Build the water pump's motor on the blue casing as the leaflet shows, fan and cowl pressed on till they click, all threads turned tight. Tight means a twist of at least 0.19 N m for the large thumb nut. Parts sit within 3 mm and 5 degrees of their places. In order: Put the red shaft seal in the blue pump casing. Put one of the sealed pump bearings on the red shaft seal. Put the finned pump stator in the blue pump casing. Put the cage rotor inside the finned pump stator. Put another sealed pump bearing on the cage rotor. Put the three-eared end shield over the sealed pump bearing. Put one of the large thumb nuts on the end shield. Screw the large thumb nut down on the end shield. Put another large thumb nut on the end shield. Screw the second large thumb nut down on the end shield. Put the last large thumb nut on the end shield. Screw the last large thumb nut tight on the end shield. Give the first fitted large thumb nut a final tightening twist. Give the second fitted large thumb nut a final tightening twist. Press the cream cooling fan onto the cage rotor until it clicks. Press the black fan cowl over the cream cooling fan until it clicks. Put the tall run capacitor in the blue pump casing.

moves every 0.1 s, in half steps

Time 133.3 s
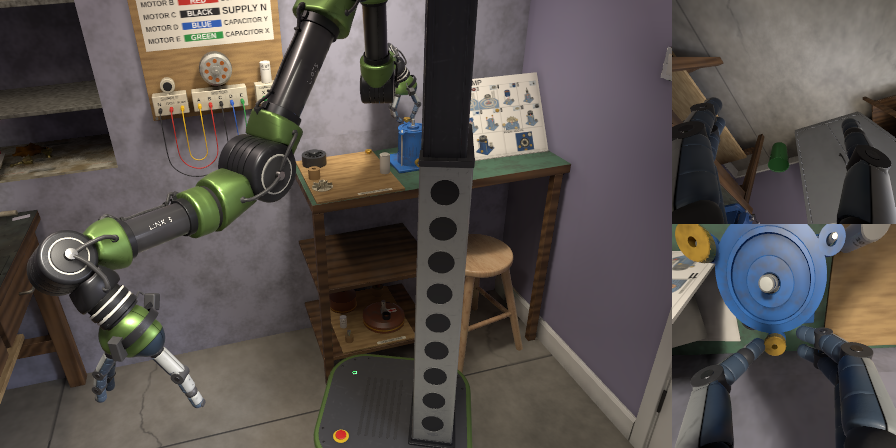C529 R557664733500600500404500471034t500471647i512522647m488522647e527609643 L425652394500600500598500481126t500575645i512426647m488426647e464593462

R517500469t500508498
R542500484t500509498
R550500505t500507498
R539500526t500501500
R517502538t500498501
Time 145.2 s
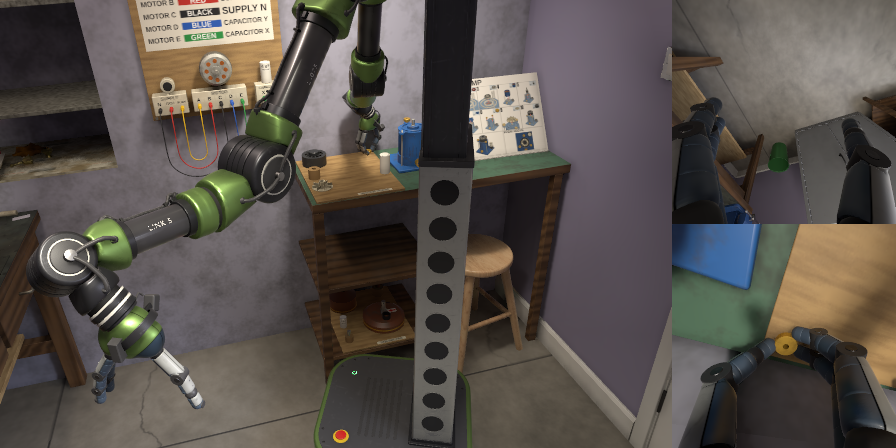C529 R524697743496600505422500437017t500483645i512517646m488517646e520606651 L425652394500600500598500481126t500575645i512426647m488426647e464593462

Rt500507497i500493498m500493498
hold
hold
R507476495
R512452488500502500500
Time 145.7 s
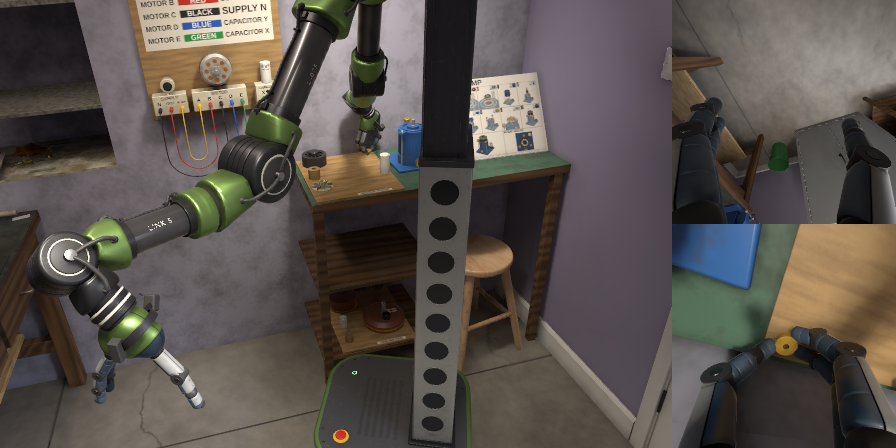C529 R524697743496600505422500437016t500483645i512516646m488517646e520607651 L425652394500600500598500481126t500575645i512426647m488426647e464593462

R527426469500504500500
R540412452500506500500
R550404438500508500500
R555402431500510500500
R560404426500510500500
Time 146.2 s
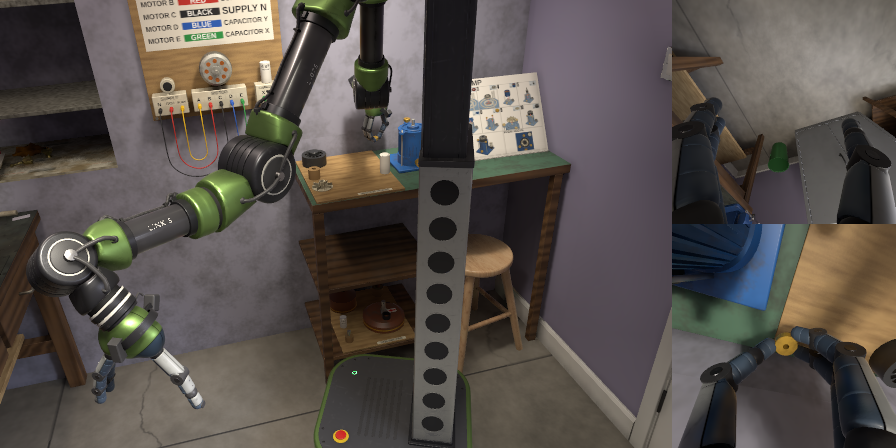C529 R532680734496600506419500441016t500483645i512516646m488517646e522611635 L425652394500600500598500481126t500575645i512426647m488426647e464593462

R562408426500510500500
R564410424498512500500
R564414424498512500500
R565420421498512500500
R564428424498510500500
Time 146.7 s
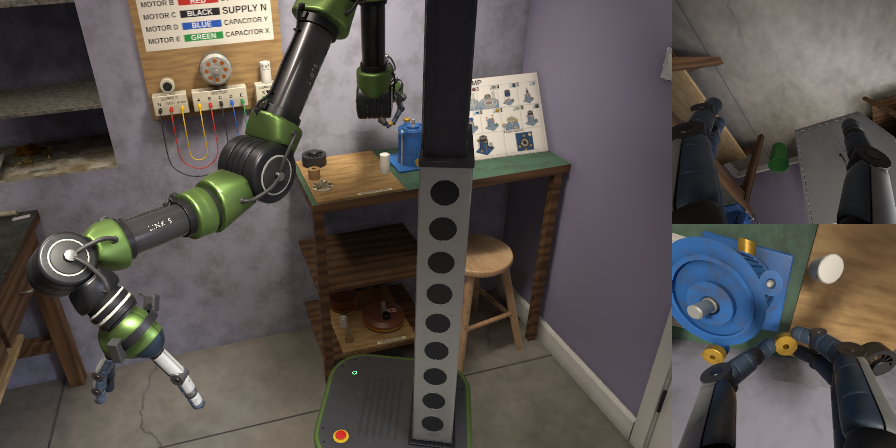C529 R544661719496600507415500447016t500483645i512516646m488517646e523613620 L425652394500600500598500481126t500575645i512426647m488426647e464593462

R557446433498510500500
R545464447498508500500
R529482468
R516492485
hold
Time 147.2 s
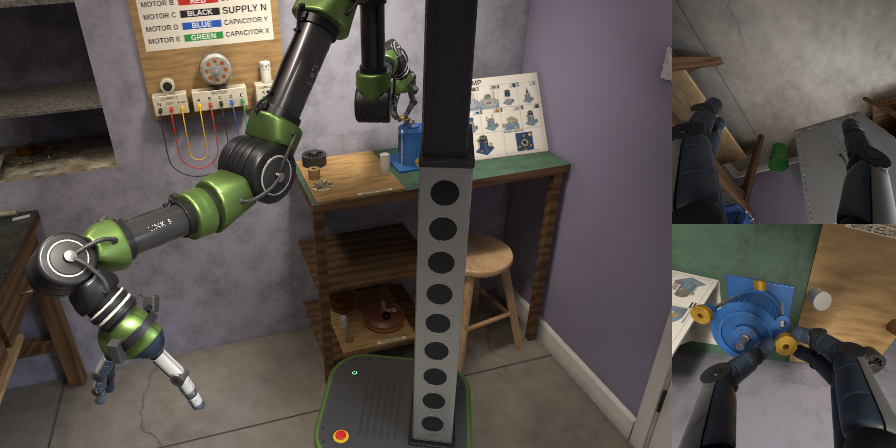C529 R552654708496600506413500452016t500483645i512516646m488517646e522613614 L425652394500600500598500481126t500575645i512426647m488426647e464593462

R504500499
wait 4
R504500501
hold
hold
hold
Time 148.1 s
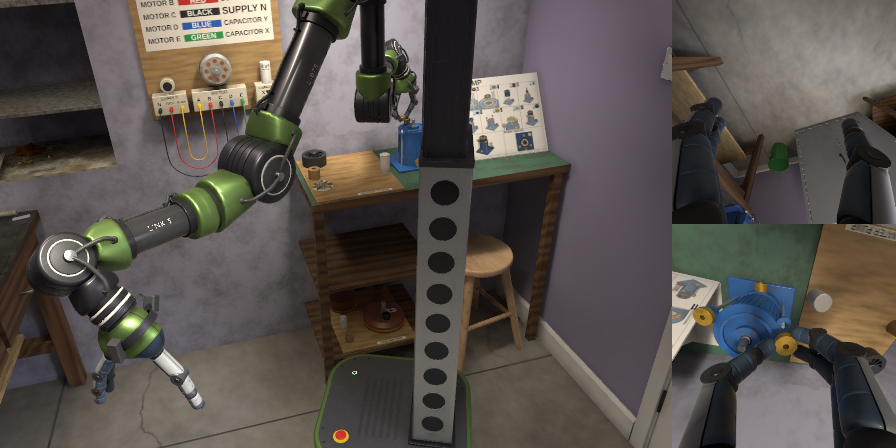C529 R552654708496600506412500452016t500483645i512516646m488517646e522613614 L425652394500600500598500481126t500575645i512426647m488426647e464593462

R505522503
R505542505
R507550505
R505544505
R505534503
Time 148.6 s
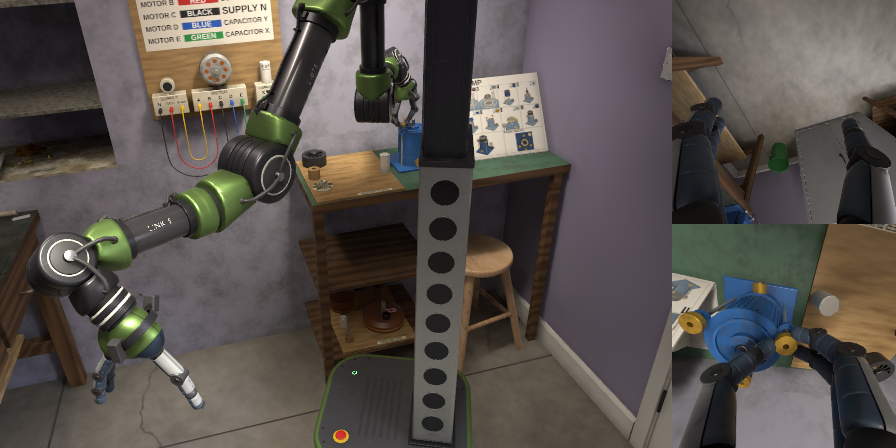C529 R553661709496600506413500452016t500483645i512516646m488517646e522613613 L425652394500600500598500481126t500575645i512426647m488426647e464593462

R502528502
hold
hold
hold
hold
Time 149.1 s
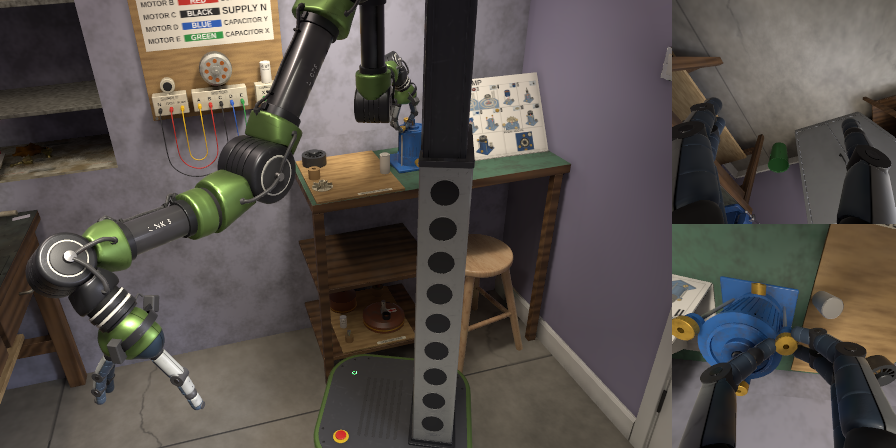C529 R553664709496600506412500452016t500483644i512516646m488517646e522613613 L425652394500600500598500481126t500575645i512426647m488426647e464593462

hold
Rt500505499i500495498m500495498
R502500502t500502500i500498500m500498500
Rt500499500i500501500m500501500
Rt500498500i500502500m500502500
Rt500497500i500503500m500504500
Rt500497500i500504500m500504500
hold
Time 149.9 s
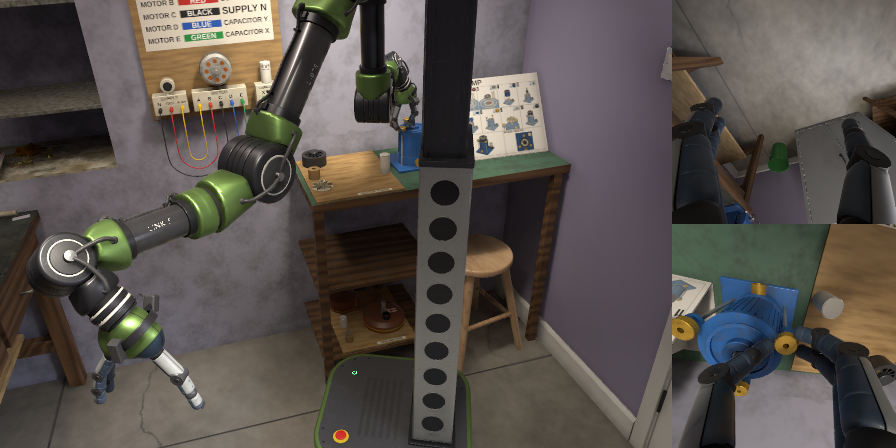C529 R553664709496600506412500452023t500480645i512519647m488520647e522613613 L425652394500600500598500481126t500575645i512426647m488426647e464593462

Ri500503500m500502500
Rt500498500
Rm500501500
R505500503t500498500
R508500513493500497500
R512500524488500492500
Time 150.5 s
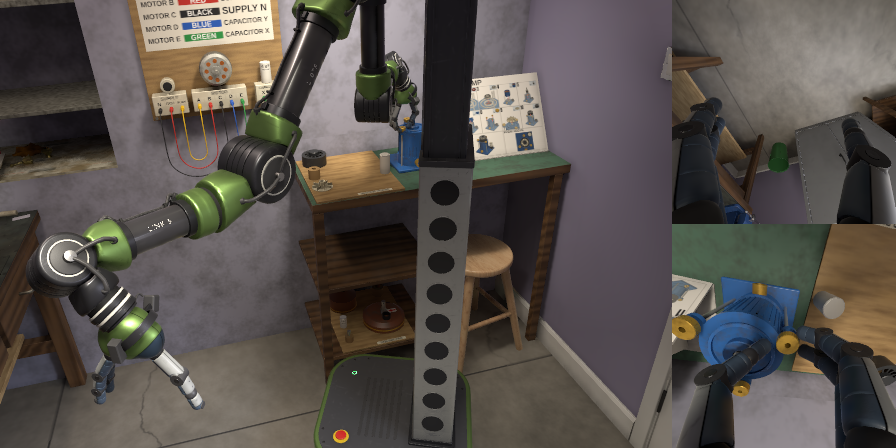C529 R553664710497600504412500452028t500477645i512522647m488522647e523613614 L425652394500600500598500481126t500575645i512426647m488426647e464593462

R506502535489500494500
R494502536493500495500
R474500513
R463502484t500499501i500492499
R472500466i500493498
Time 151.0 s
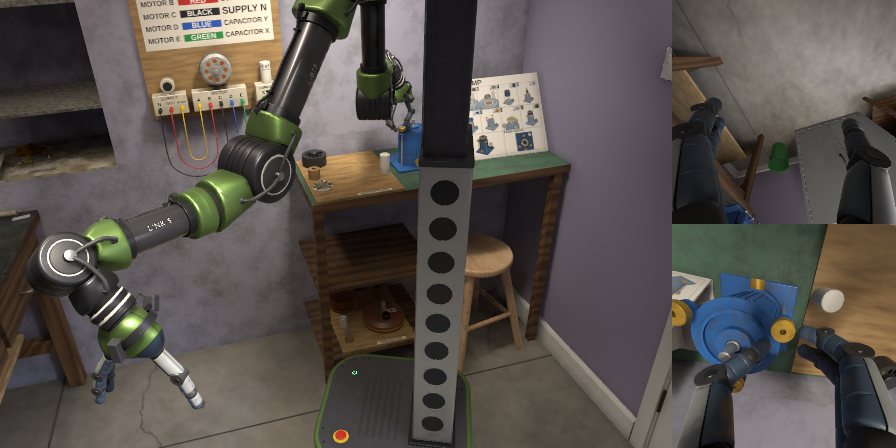C529 R550664712500600500412500452029t500476645i512523647m488522647e523613619 L425652394500600500598500481126t500575645i512426647m488426647e464593462

R491500463i500498499
R507500468
R514502465
R514502463t500506499
R516502465t500508498
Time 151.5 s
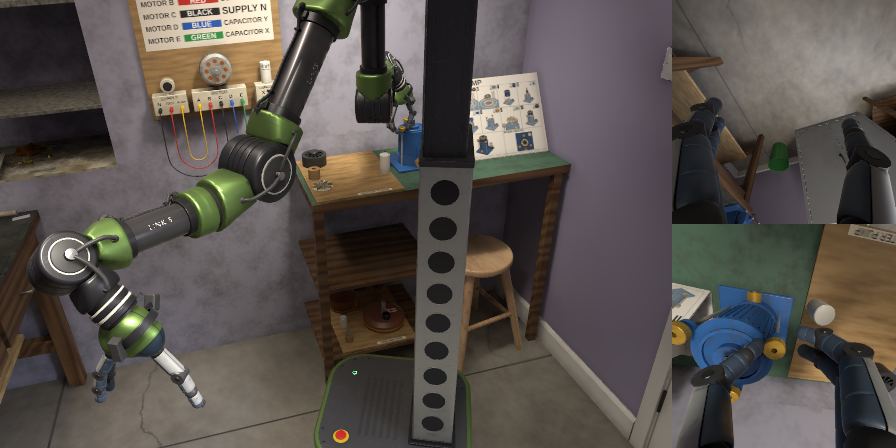C529 R551664705500600501413500452034t500471647i512522646m488522647e522613612 L425652394500600500598500481126t500575645i512426647m488426647e464593462

R533502482t500509498
R551500503t500509498
R543500525t500503499
R521502539t500499500
R498502545t500497501
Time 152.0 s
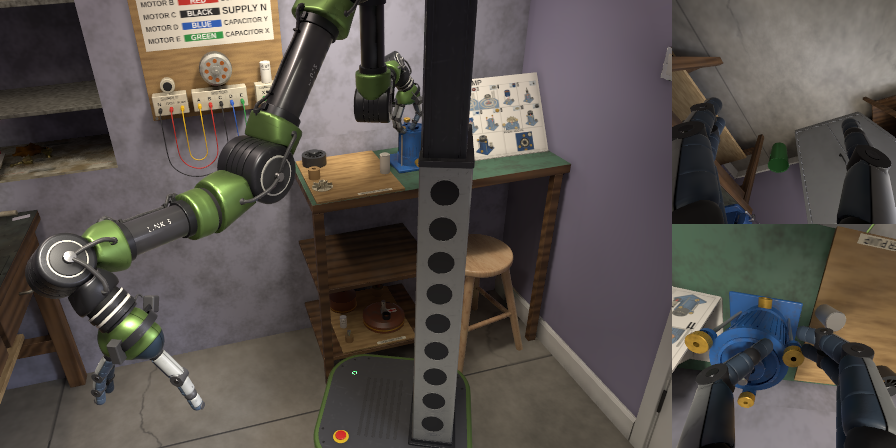C529 R556664707500600500413500452029t500479645i512522646m488528648e522613614 L425652393500600500598500481126t500575645i512426647m488426647e464593462

R486500547
R482500548m500492498
R479500540t500499500m500491498
R468500516i500496500m500492498
R461502485i500492499m500499500
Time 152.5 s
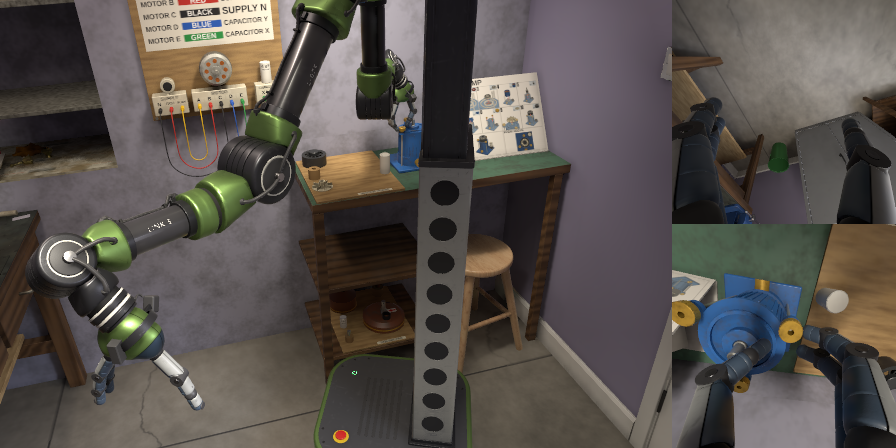C529 R551664713500600500413500452029t500477646i512526647m488520646e524613620 L425652394500600500598500481126t500575645i512426647m488426647e464593462

R472502466i500492499
R489500463i500497500m500502501
R507500468i500500499
R514502465i500501500m500501500
R514502463t500506499
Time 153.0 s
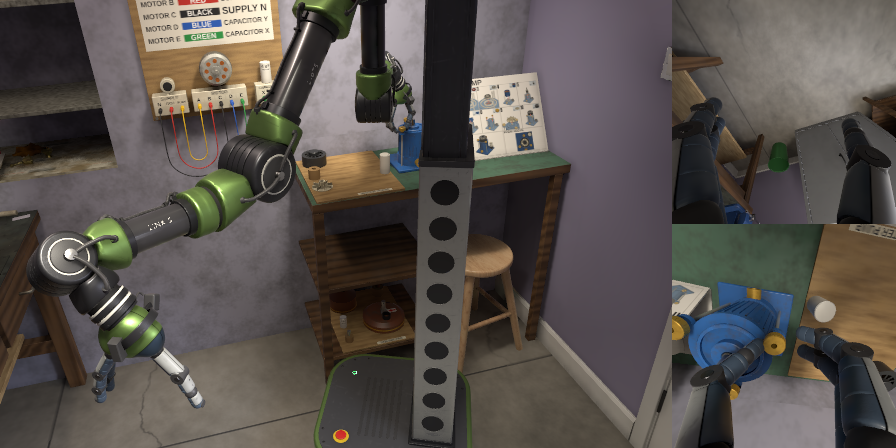C529 R550664707500600501413501452034t500470647i512522646m488522647e523613613 L425652394500600500598500481126t500575645i512426647m488426647e464593462

R514502465t500508498i500501500
R533502482t500509498i500501500
R552500505t500509498
R543500525t500503499
R521500539t500499500
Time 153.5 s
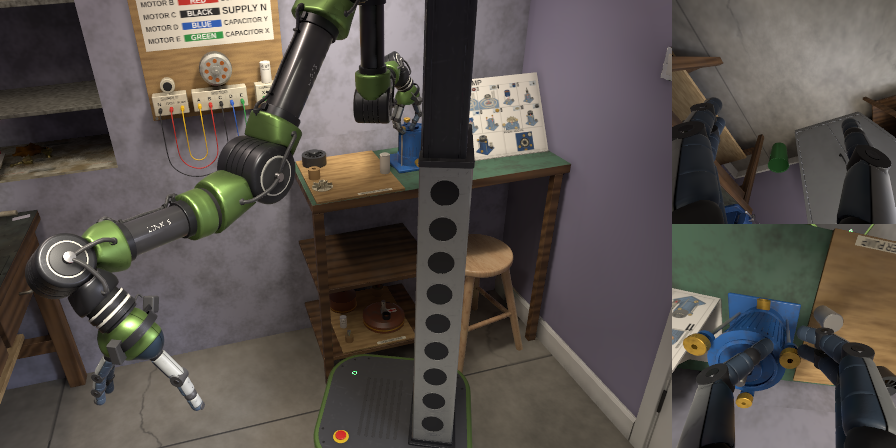C529 R556664705500600500412500452027t500479645i512523646m488524647e522613612 L424652393500600500598500481126t500575645i512426647m488426647e464593462

R497502543t500497501
R486500547
R482502548m500493499
R479500542m500491498
R468500516m500493499
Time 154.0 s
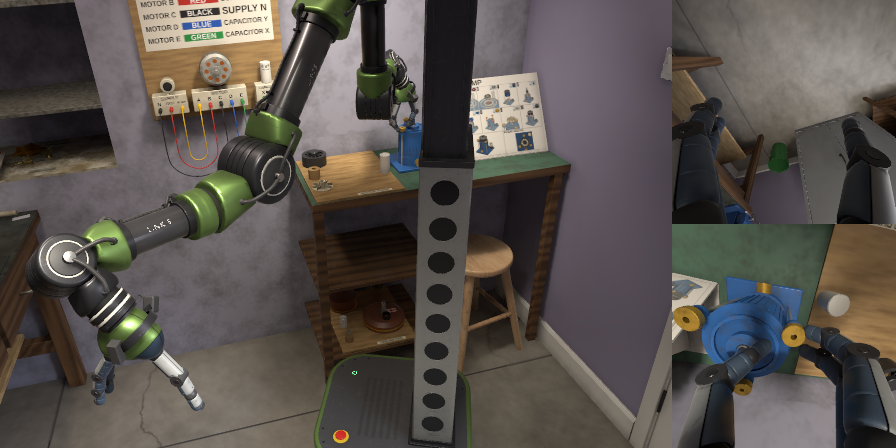C529 R553664713500600500413500452031t500477645i512529648m488522646e524613620 L425652393500600500598500481126t500575645i512426647m488426647e464593462

R461502485i500492499m500499500
R472502466i500492499
R491500463i500497500
R507498468i500499500
R514502465i500501500m500501500
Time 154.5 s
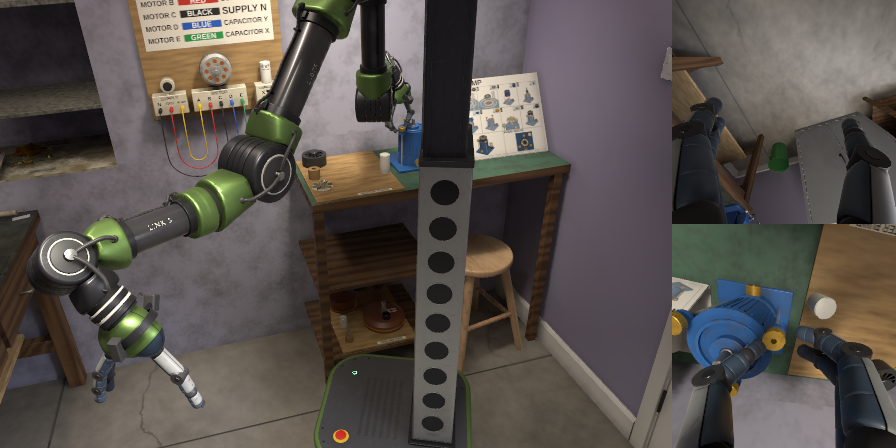C529 R550664708500600501413501452033t500471647i512521647m488522646e523613614 L425652394500600500598500481126t500575645i512426647m488426647e464593462

R514502463t500505499
R514502465t500508498i500501500
R533502482t500509498
R551500503t500509498
R543500525t500503499
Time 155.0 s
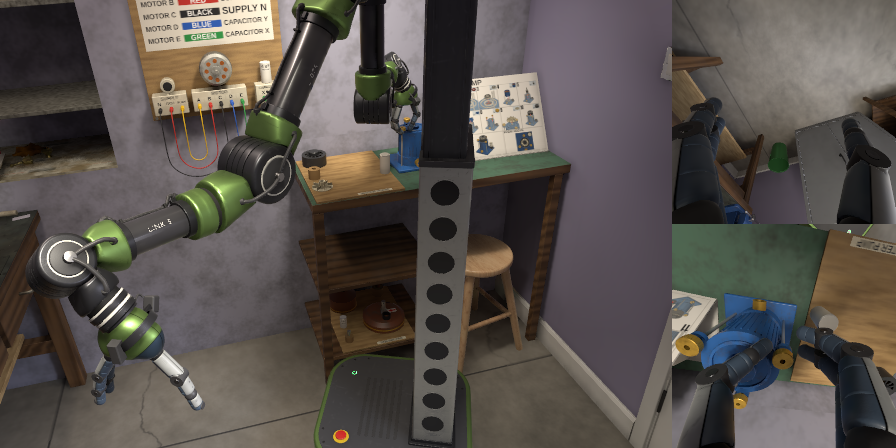C529 R555664704500600501412500452026t500479645i512522647m488522646e522613611 L425652393500600500598500481126t500575645i512426647m488426647e464593462

R521502539t500499500
R498502545t500497501
R486500547
R482502548m500492499
R479500540m500491499
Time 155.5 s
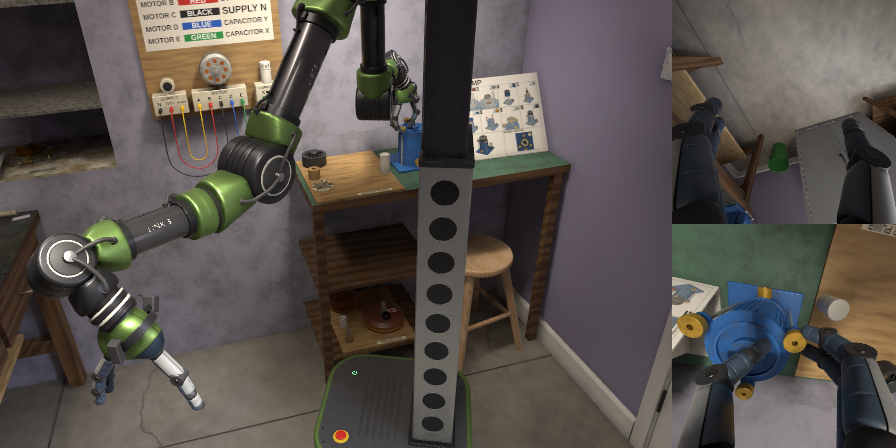C529 R554664711500600500413500452032t500478645i512528648m488524647e523613618 L425652393500600500598500481126t500575645i512426647m488426647e464593462

R468500516m500493499
R461502485i500492498m500499499
R472502466i500492498m500501500
R491500463i500498500
R507500468
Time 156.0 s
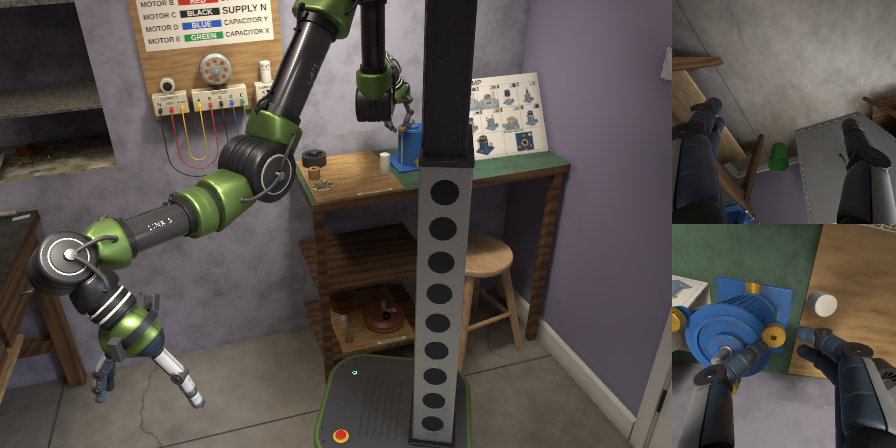C529 R549664709500600501413501452031t500473646i512521646m488522646e523613615 L425652394500600500598500481126t500575645i512426647m488426647e464593462

R512502467
R510502474i500501500
Rt500507498
Rt500509498
Rt500510497
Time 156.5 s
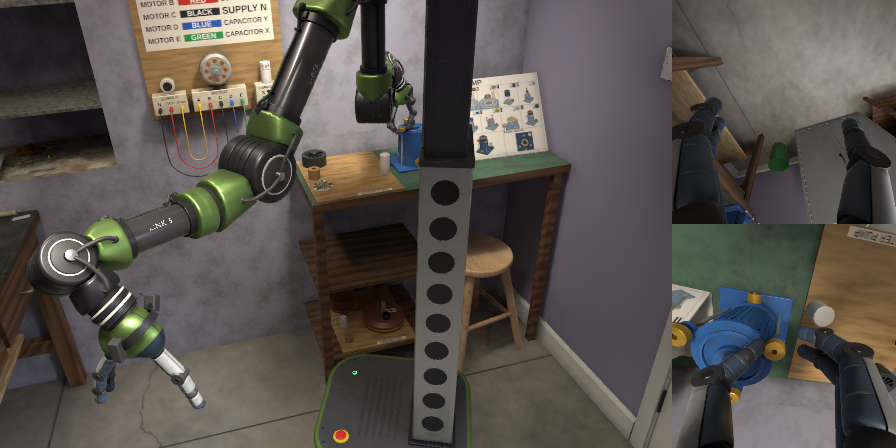C529 R551664706500600501412501452034t500471647i512522647m488522647e522613612 L425652394500600500598500481126t500575645i512426647m488426647e464593462

Rt500511497
Rt500511497
R501500492t500512497
R501500482t500512497
R517500483t500513497
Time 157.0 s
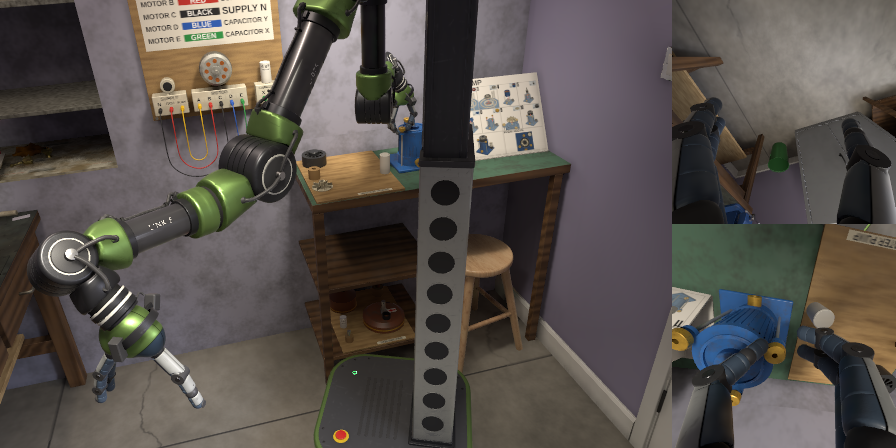C529 R551664704500600500412500452030t500475645i512523647m488522647e522613611 L425652394500600500598500481126t500575645i512426647m488426647e464593462

R540500497
R548500516
R532500533t500499500
R510502543t500493502
R492502546t500492502
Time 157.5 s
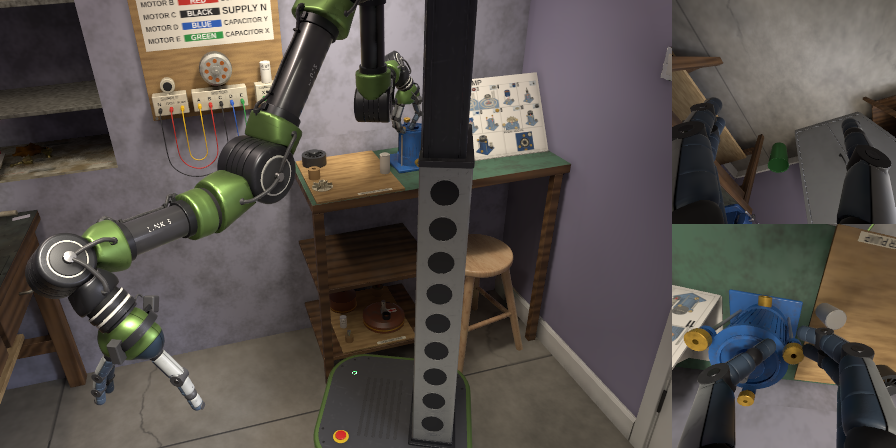C529 R556664707500600500413500451028t500481644i512523647m488528648e523613615 L425652393500600500598500481126t500575645i512426647m488426647e464593462

R484500549
R482502546t500497501m500492498
R473500529m500492499
R461500499i500493499m500496499
R465502474i500491498m500499500
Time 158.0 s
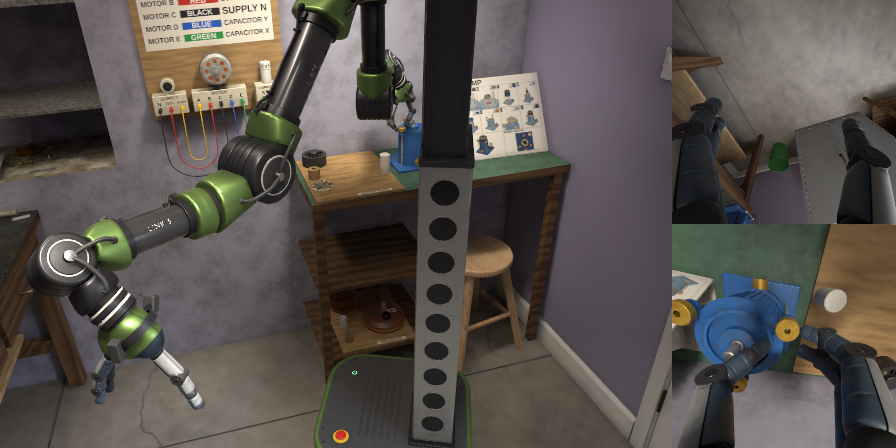C529 R550664712500600500412500452029t500477646i512524647m488521646e523613620 L425652394500600500598500481126t500575645i512426647m488426647e464593462

R482500465i500495499m500501500
R500500465i500499500
R511500468
R514502463t500504499m500501500
R511502461t500507498i500501500
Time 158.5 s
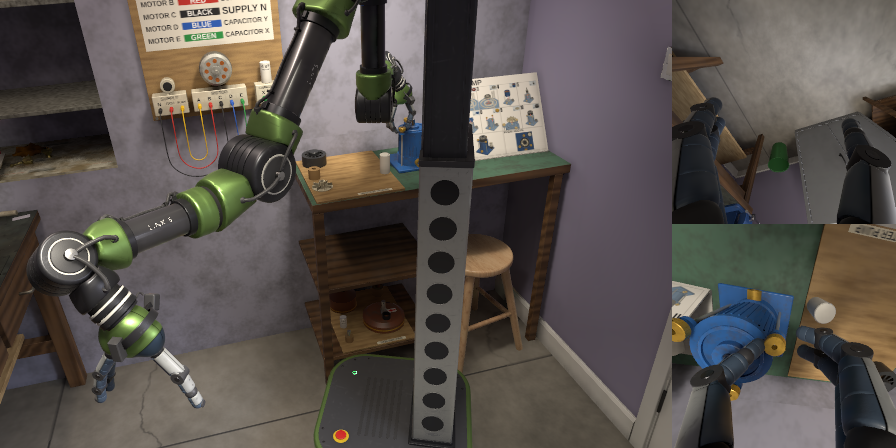C529 R550664706500600501413501452034t500470647i512522647m488522646e522613613 L425652394500600500598500481126t500575645i512426647m488426647e464593462

R523502471t500508498
R545502492t500509498
R549500516t500507498
R534502533t500501500
R510500543t500498501
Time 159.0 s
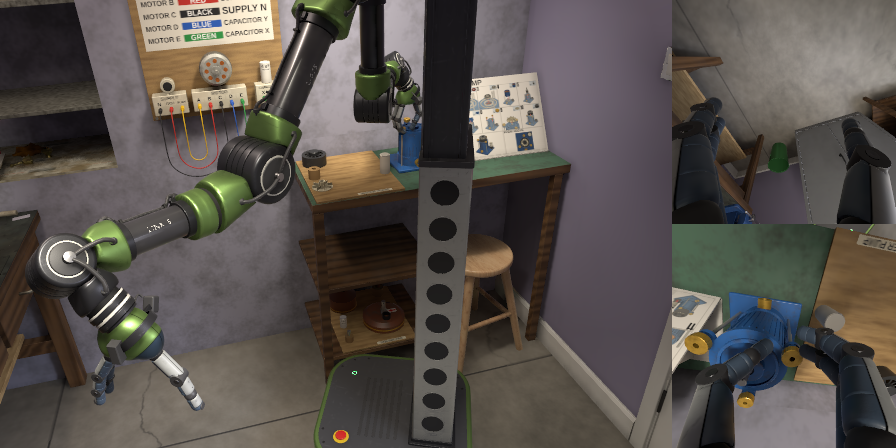C529 R557664706500600500412500452028t500479644i512523647m488526647e522613613 L425652393500600500598500481126t500575645i512426647m488426647e464593462

R492502546
R482500550
R480502546t500499500m500491499
R473500529m500491499
R461500499i500493499m500496500
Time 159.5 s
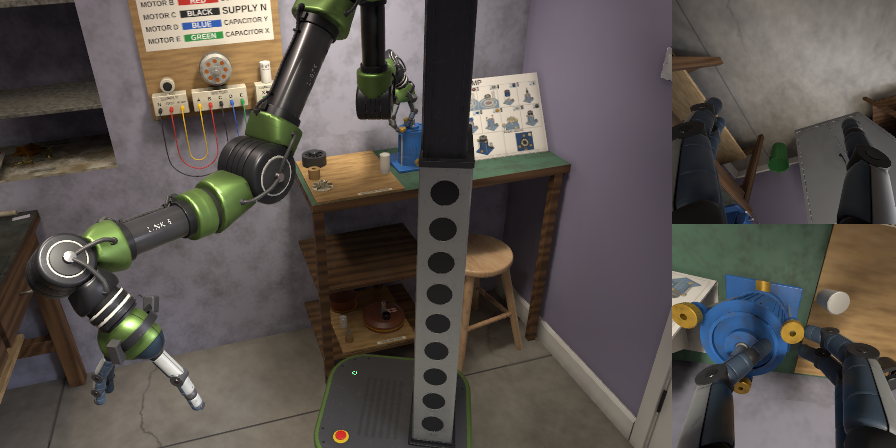C529 R552664713500600500413500452030t500477645i512528647m488521647e524613620 L425652393500600500598500481126t500575645i512426647m488426647e464593462

R465500474i500491499m500500499
R482500465i500495499m500502500
R500500465i500499500
R511500468i500501500
R514502463
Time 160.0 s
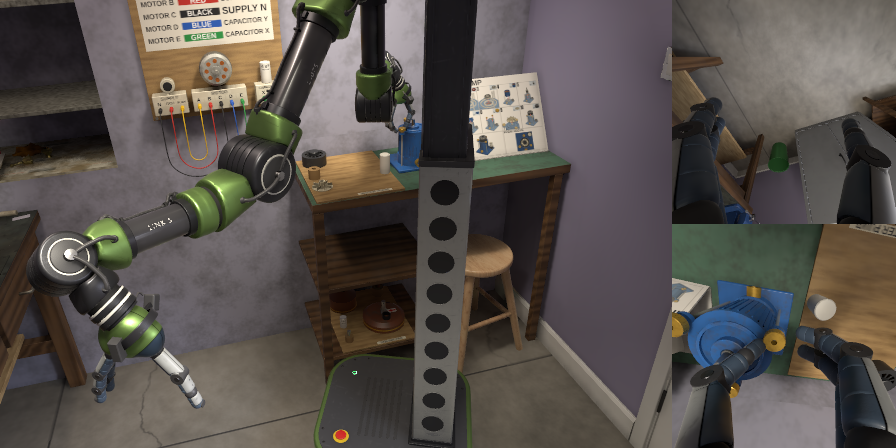C529 R550664708500600501413501452034t500471646i512522647m488522646e523613614 L425652394500600500598500481126t500575645i512426647m488426647e464593462

R511502461t500507499
R523502471t500508498
R545502492t500509498
R549502516t500507498
R534502533t500501500
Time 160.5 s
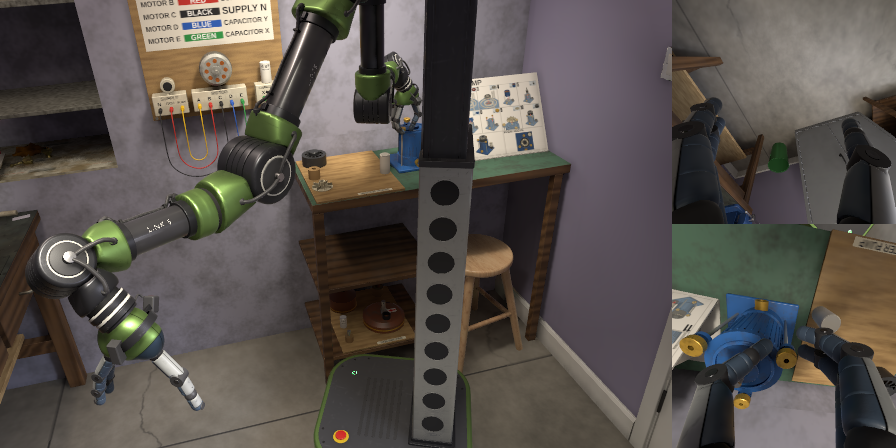C529 R556664705500600501412500452026t500479644i512522647m488522646e522613612 L424652393500600500598500481126t500575645i512426647m488426647e464593462

R510502543t500498501
R492500544
R482500548m500494499
R480500546t500499500m500491498
R473500531m500491498
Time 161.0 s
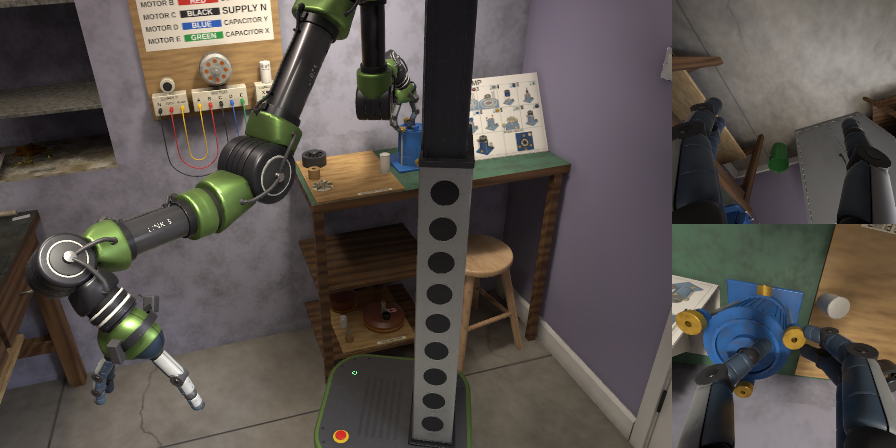C529 R554664712500600500413500452031t500478645i512529648m488523646e523613619 L425652393500600500598500481126t500575645i512426647m488426647e464593462

R462500501m500496499
R465502474i500492498m500500501
R481500463m500502501
R500500465i500499500
R511500468
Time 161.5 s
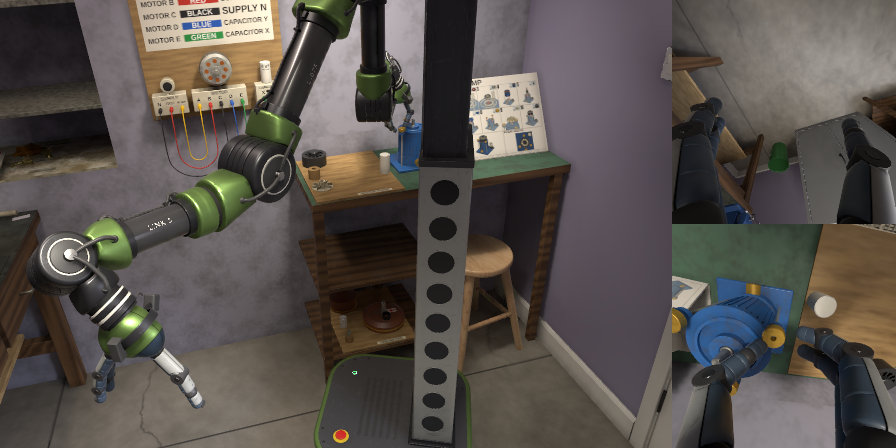C529 R549664709500600501413501451033t500472646i512522646m488522647e523613615 L425652394500600500598500481126t500575645i512426647m488426647e464593462

R514502463
R511502461t500507499
R523502471t500509499
R545502492t500509498
R549500516t500507498
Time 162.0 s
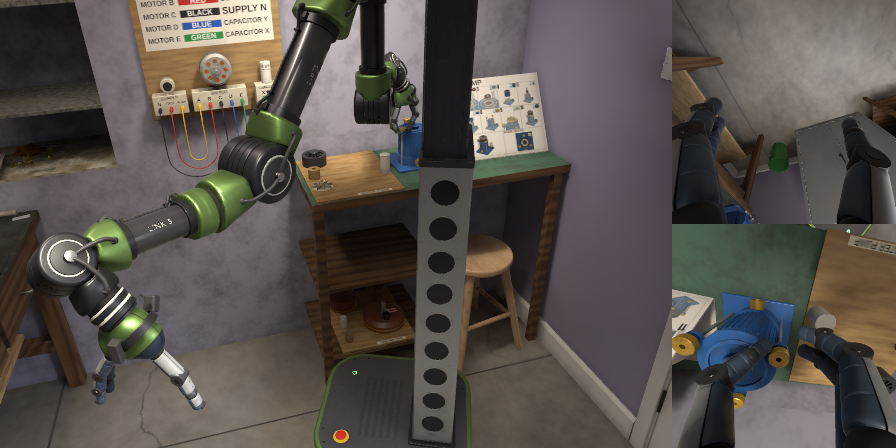C529 R554664703500600501412500452027t500478645i512522647m488522647e522613610 L425652393500600500598500481126t500575645i512426647m488426647e464593462

R534502533t500501500
R504502536t500498501
R480502526t500497501
R473500517m500495499
R479500508m500494499
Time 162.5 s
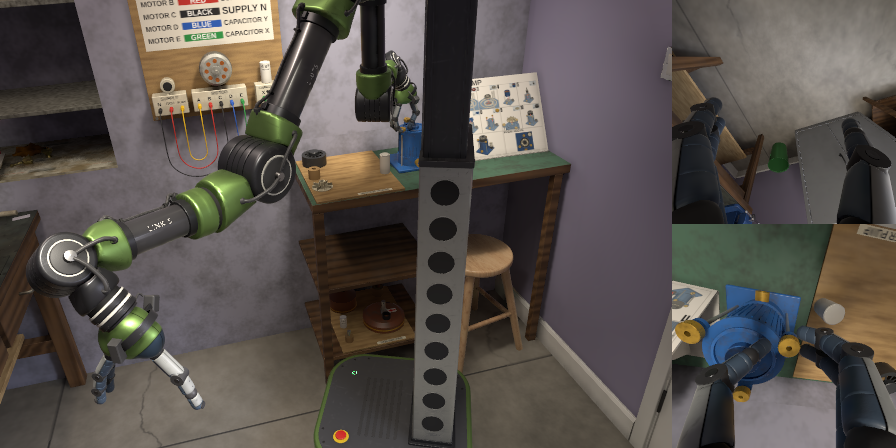C529 R553664708500600500412500452029t500477646i512522647m488524647e523613615 L425652394500600500598500481126t500575645i512426647m488426647e464593462

hold
Rm500499500
hold
Rm500501500
R505502503
R511502514
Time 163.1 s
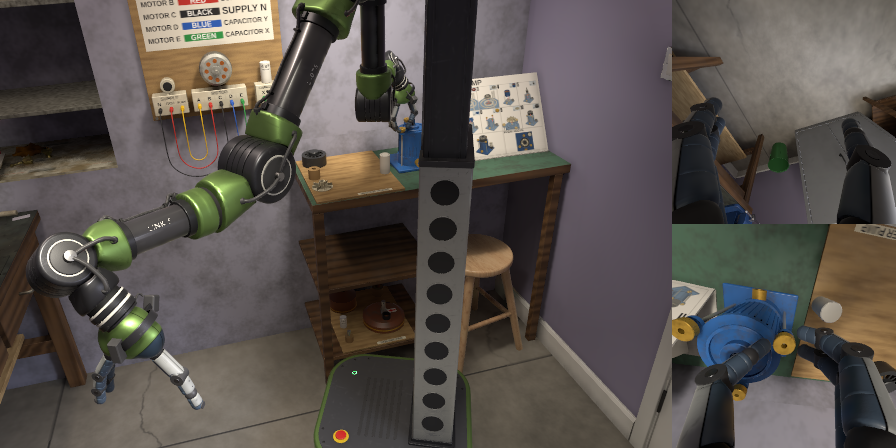C529 R553664708500600500412500452029t500477646i512522647m488522647e523613615 L425652394500600500598500481126t500575645i512426647m488426647e464593462

R515500528
R509500537
R496500535
R476500512
R465502484i500492498
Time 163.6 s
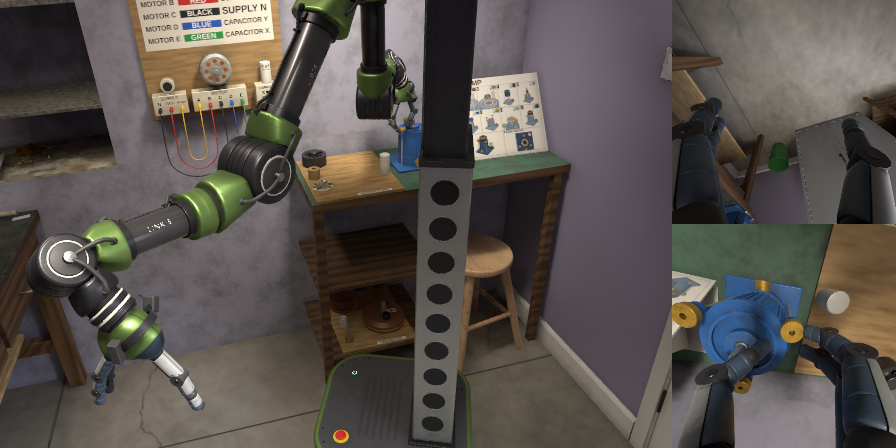C529 R552664713500600500412500452031t500477646i512527648m488523647e524613620 L425652393500600500598500481126t500575645i512426647m488426647e464593462

R472502466i500493498
R491500463i500498500
R506498466
R514502465i500501501
R514502463t500506499i500501500
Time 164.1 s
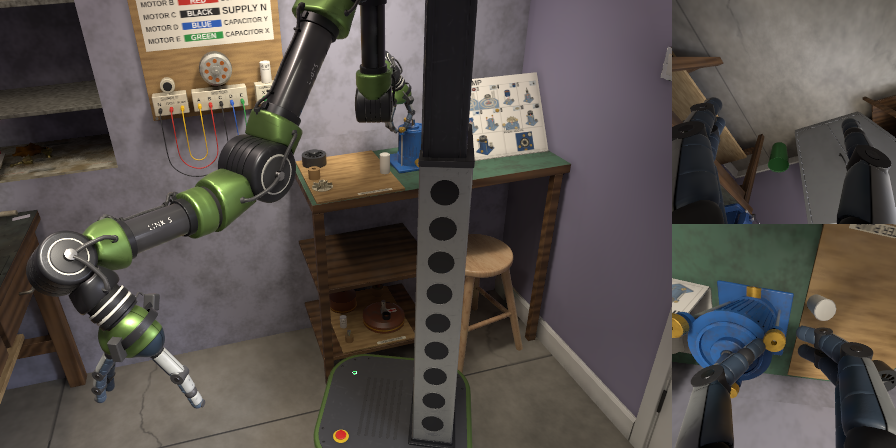C529 R550664707500600501413501452035t500470647i512522647m488523647e523613613 L425652394500600500598500481126t500575645i512426647m488426647e464593462

R514502465t500508498
R533502482t500509498
R552500505t500508498
R543500527t500503499
R521500539t500499500
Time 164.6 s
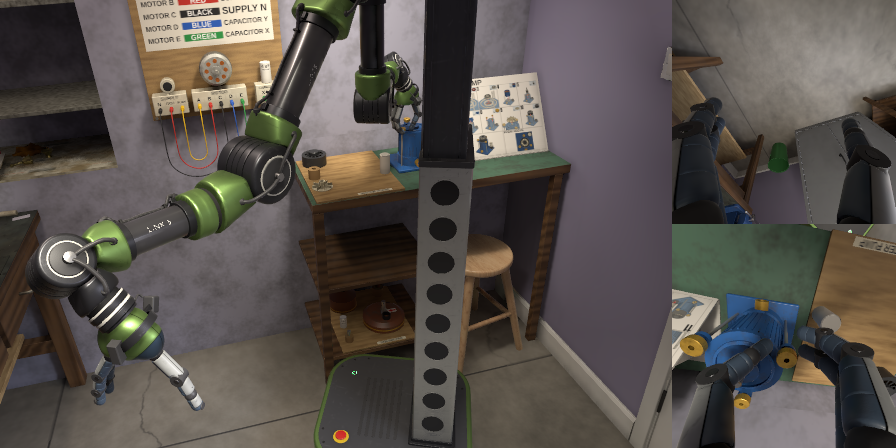C529 R556664705500600501412500452026t500479645i512523647m488523647e522613613 L424652393500600500598500481126t500575645i512426647m488426647e464593462

R497502543t500497501
R486500547m500496499
R482502548m500492499
R479500540m500491498
R468500516m500492498
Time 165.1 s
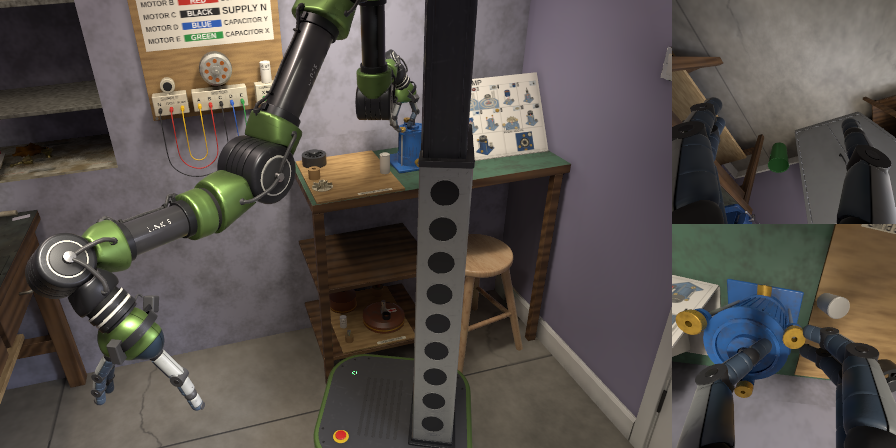C529 R554664712500600500413500452032t500477645i512529648m488523647e524613620 L425652393500600500598500481126t500575645i512426647m488426647e464593462

R461502485i500492498m500498499
R472502466i500492499m500501501
R489500463i500497500
R507500468i500500501m500502501
R514502465i500501500
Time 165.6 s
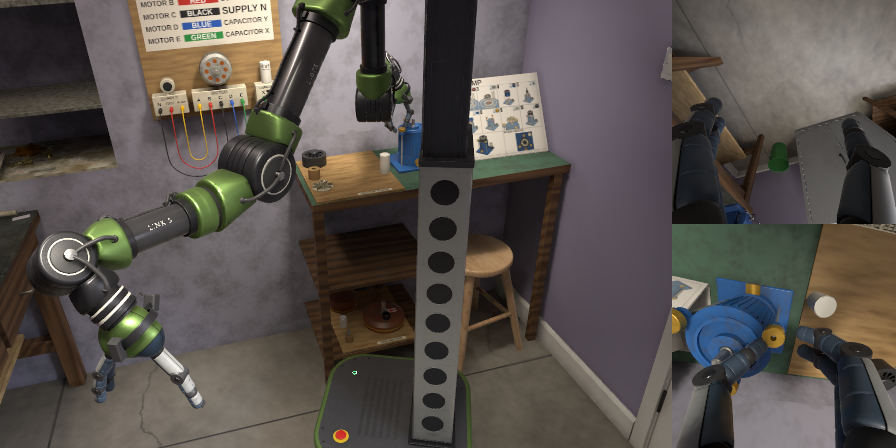C529 R549664709500600501413501451033t500472647i512521647m488522647e523613614 L425652394500600500598500481126t500575645i512426647m488426647e464593462

R514502463t500506499i500501500
R514502465t500508498
R533502482t500509498
R552500505t500509498
R543500525t500504499
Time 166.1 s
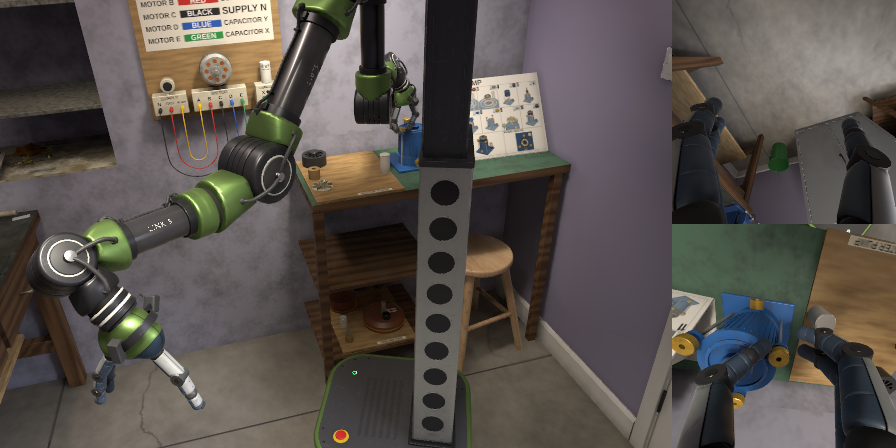C529 R554664704500600501412500452027t500478645i512522647m488522647e522613611 L425652393500600500598500481126t500575645i512426647m488426647e464593462

R521500539t500499500
R497502543t500497501
R486500547
R482502548m500492498
R479500540t500499500m500491498
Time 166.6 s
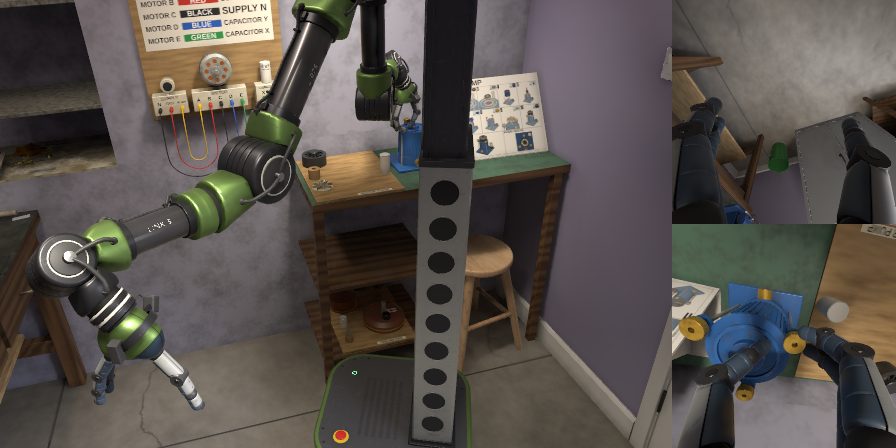C529 R555664710500600500413500451032t500477646i512526647m488526648e523613618 L425652393500600500598500481126t500575645i512426647m488426647e464593462

R468500516m500493498
R461502485i500492498m500499500
R472502466i500492498m500501500
R491500463i500498500
R507498468
